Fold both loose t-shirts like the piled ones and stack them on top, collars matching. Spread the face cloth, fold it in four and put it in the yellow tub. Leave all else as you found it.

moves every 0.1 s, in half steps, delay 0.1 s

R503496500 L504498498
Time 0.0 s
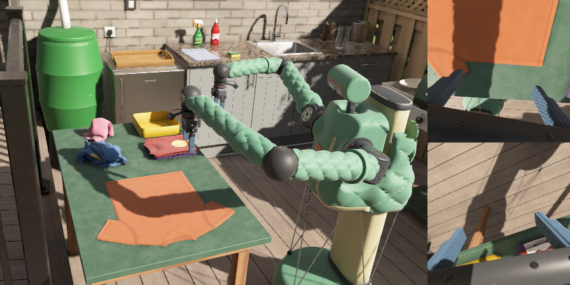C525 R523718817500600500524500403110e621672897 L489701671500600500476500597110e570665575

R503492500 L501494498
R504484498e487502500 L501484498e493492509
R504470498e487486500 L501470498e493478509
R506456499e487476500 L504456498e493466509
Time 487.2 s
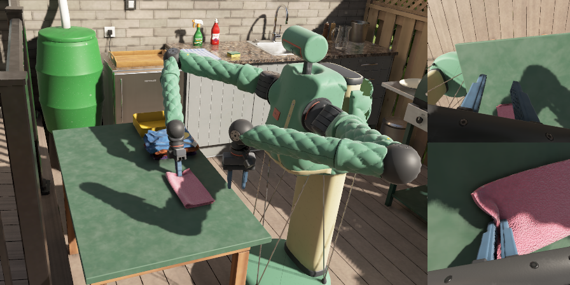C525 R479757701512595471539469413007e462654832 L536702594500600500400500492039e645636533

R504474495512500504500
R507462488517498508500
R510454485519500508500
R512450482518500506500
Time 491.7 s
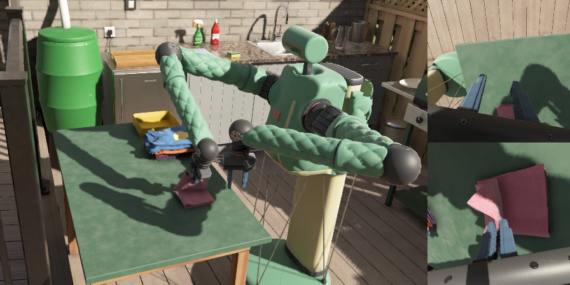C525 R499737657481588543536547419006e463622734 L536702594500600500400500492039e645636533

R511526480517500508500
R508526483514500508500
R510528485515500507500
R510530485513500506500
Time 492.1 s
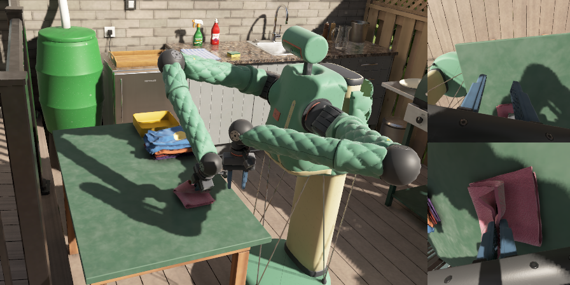C525 R500743653477582553533558425006e467626720 L536702594500600500400500492039e645636533

R508528486511500506500
R506524489509498505500e517526452
R505520494e514522463
R505514497503500502500
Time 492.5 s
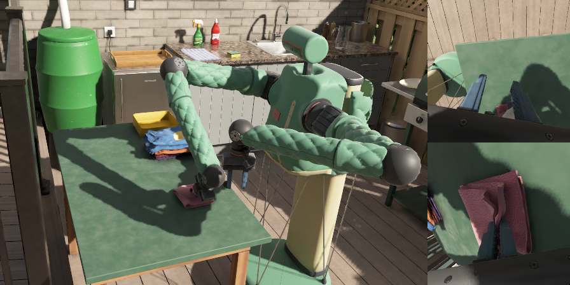C525 R502749650474576559531565431006e471631710 L536702594500600500400500492039e645636533

hold
hold
hold
hold
hold
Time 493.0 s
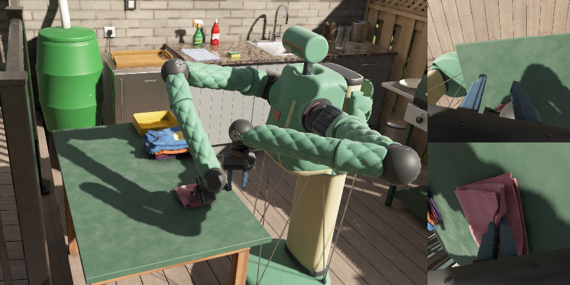C525 R502750649473575560530566431006e472632707 L536702594500600500400500492039e645636533

R504496495500500500507
R506494489498498499523
R510494485497498498500
R511494480492500497510
R513496477491500495500
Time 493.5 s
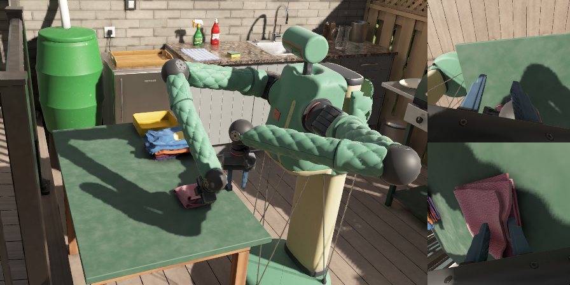C525 R503750647473576559532565431029e473633706 L536702594500600500400500492039e645636533

R513498474491500495500
R513500474492500497500
R514500473490500497500
R515498471488500496500
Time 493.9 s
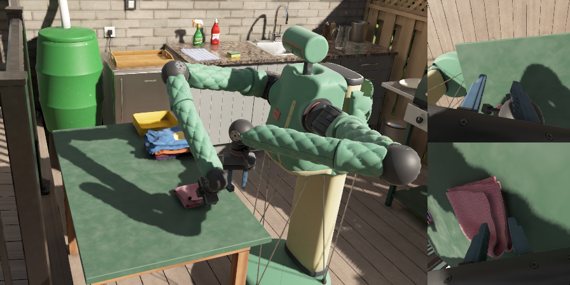C525 R505750642476580555533560427031e473634706 L536702594500600500400500492039e645636533

R514496473488500496500
R511494476488500496500
R511492480487500494503
R508488486485500493500
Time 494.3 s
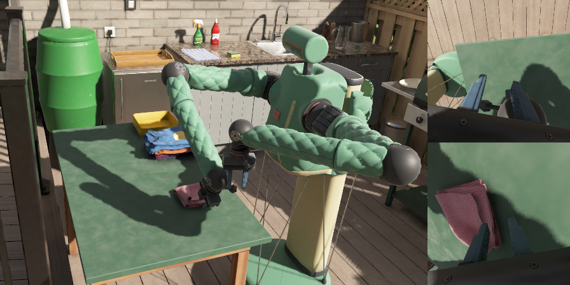C525 R508750636478585548535553423031e472635706 L536702594500600500400500492039e645636533

R507480491485500493504
R505474494487500494500
R502470497488500496500e491490521
R503474500491500495500e493494515
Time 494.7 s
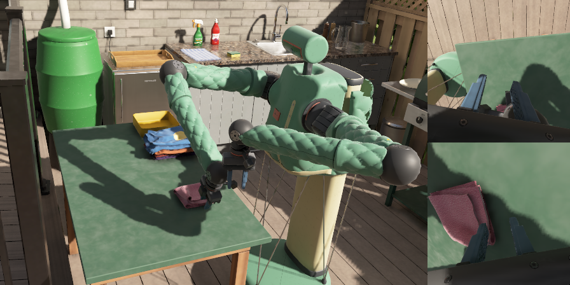C525 R509746633482590539537543418035e470634710 L536702594500600500400500492039e645636533

R502478501492500497500e494500511
R502486501e496504505
Re500508497
hold
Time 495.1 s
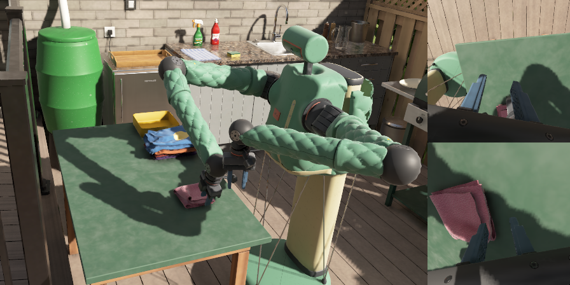C525 R510743632484593534538538416035e469632714 L536702594500600500400500492039e645636533

hold
R495482516494500498504
R488466531487500494510
R480454551481502492500
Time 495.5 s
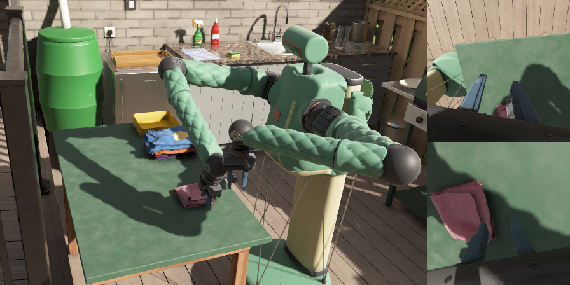C525 R509742633485593533539537415035e468631715 L536703594500600500400500492039e645636533

R477458561477502490506
R472468567476500489500e461494620
R471482572476500489507
R470490573477500490500
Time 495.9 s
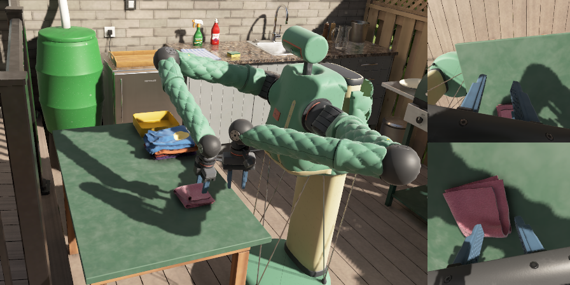C525 R504734644492598519540520411050e460627738 L536702594500600500400500492039e645636533

R469494578476500489504
R469496578477500490500
R469500578477500490500e487530633
R473508570479500491500
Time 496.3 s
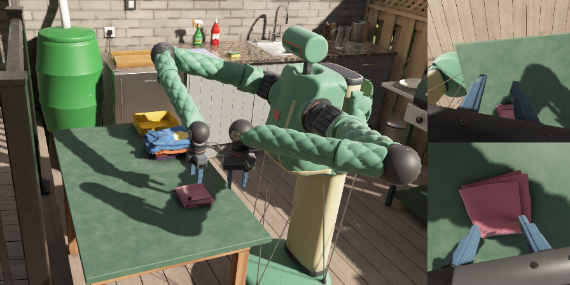C525 R498733659499600502541502409061e454631767 L536702594500600500400500492039e645636533

R476514563482500494504
R482516549487500494500
R487512533491500495500
R494506518
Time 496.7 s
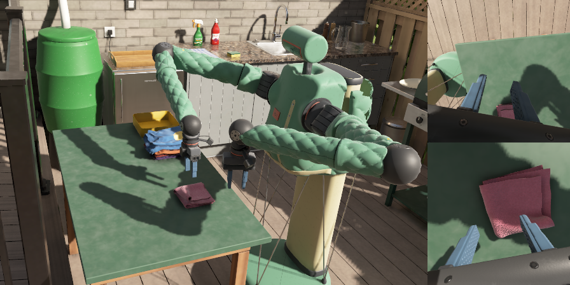C525 R492736672505599489541488410065e453637790 L536702594500600500400500492039e646636533

hold
hold
hold
R503520500497500500497
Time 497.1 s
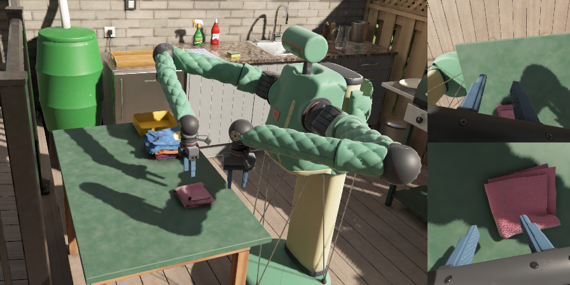C525 R491737674506599487541486410065e453639794 L536702594500600500400500492039e646636533

R504542498496500499494e493530487
R507556498e491536480
R505554497498500499497e491538480
R507556495497500500500e491542480
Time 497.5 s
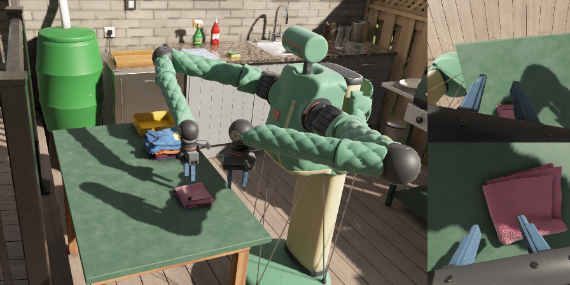C525 R492744673506599486541484410059e452643792 L536702594500600500400500492039e645636533

R505550497497500500500e492540484
R506532499e494526488
hold
hold
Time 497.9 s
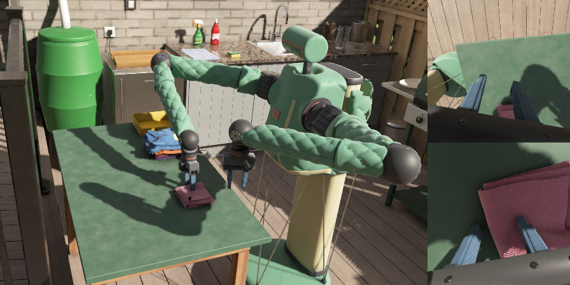C525 R493754672507599485541483410056e451649790 L536703594500600500400500492039e645636533

hold
hold
hold
R502502501
R503504502
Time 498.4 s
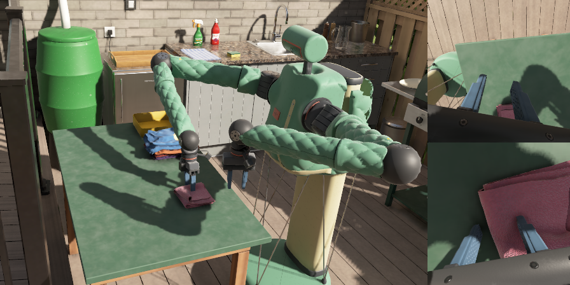C525 R493754672507599484541483410056e451649790 L536702594500600500400500492039e645636533

R503504502
R502502504
R500502503
R502502501498500499495
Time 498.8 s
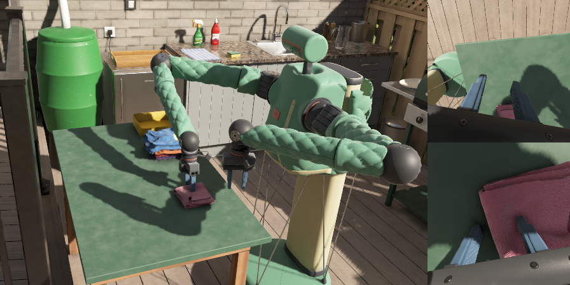C525 R493755672507599484541483410056e451650789 L536702594500600500400500492039e645636533

R503500500
R504500498496500499491
R502500497496500499500
R502500497496500499496
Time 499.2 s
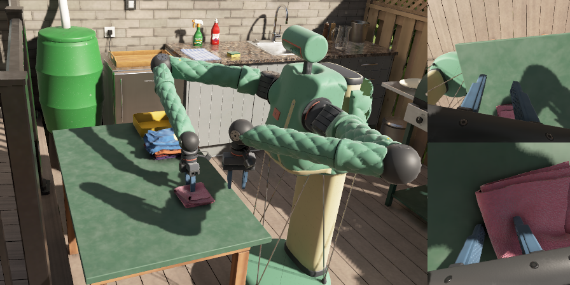C525 R493756671508598482540481411047e451651790 L536702594500600500400500492039e645636533

R504500495494500498500
R504502495494500498495
R504502498494500498500
R504500498492500497496
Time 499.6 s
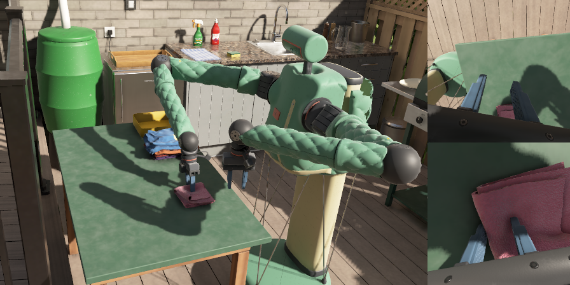C525 R494756670509597479540477411038e451653792 L536702594500600500400500492039e645636533

R505502497492500497500
R502502497491500495495
R504500495489500494500
R504500495488500496495
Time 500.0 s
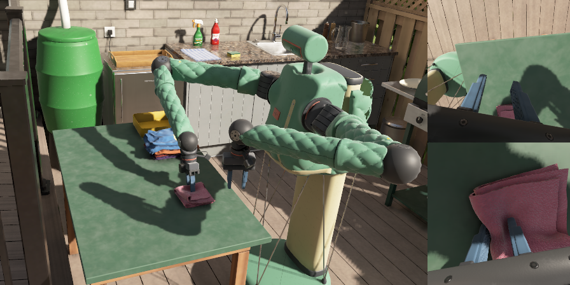C525 R494756669512595473539470413029e451655794 L536702594500600500400500492039e645636533

R504502495487500494500
R502502497487500494495
R502500497488500496500
R504500495492500497490
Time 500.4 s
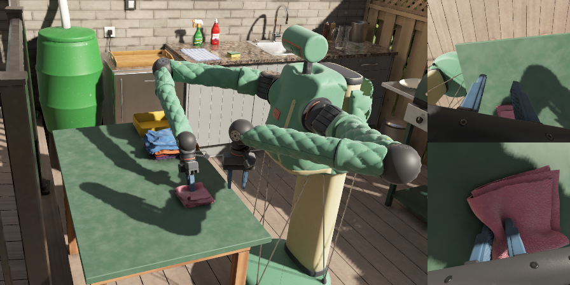C525 R495756668516592465538461416020e452659800 L536702594500600500400500492039e645636533

R504500495
R504500495498500499493 L502496501
R502500497499500502493
R502504501499500502495
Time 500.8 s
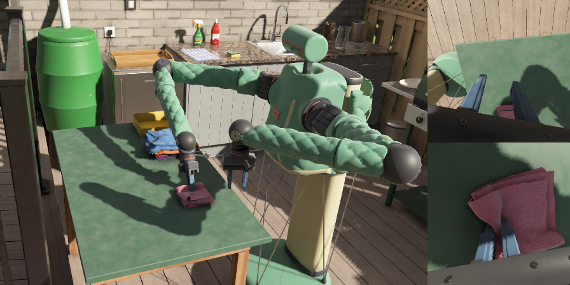C525 R495755667517591463537459417011e452660801 L536702594500600500400500492039e645636533

R502502501500500500495
R502502501500500500495
hold
hold
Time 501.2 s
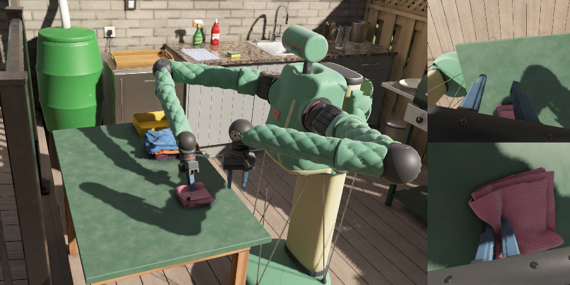C525 R495755667517591463538459417010e452660801 L536702594500600500400500492039e645636533

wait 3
R502488501502500501500
R502478501504500501500
R503466500509502502500
R501456498509502502500
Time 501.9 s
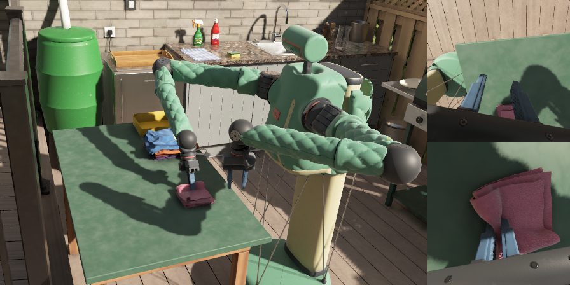C525 R495753667516592465538461416010e452659800 L536702594500600500400500492039e645636533

R501448498508500503500
R504448498508498503500e499460479
R504452498508500503500
R502458497508500503500
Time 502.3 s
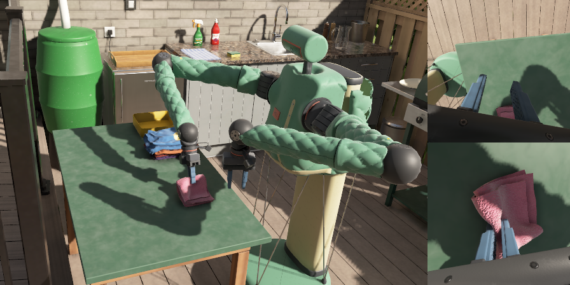C525 R496743666514594470538467414010e452651797 L536702594500600500400500492039e645636533

R502468497
R504476498503500502500
R502486501502500501500
hold
